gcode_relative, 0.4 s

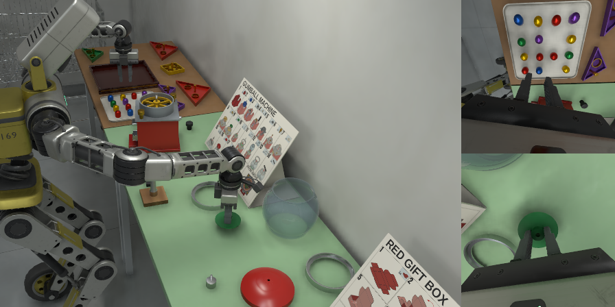R 511 -455 41, 0 0 -100, -41 -91 0, 25. L 379 363 157, 0 0 -100, 97 -26 0, 26. Base. Camera 29 -1518 1024, 34 77 -54, 92 -38 5

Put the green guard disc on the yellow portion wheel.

T1 G91 G1 X-8.9 Y66.5 Z28.1 A-0.3 B-0.2 C26.1 S0.5
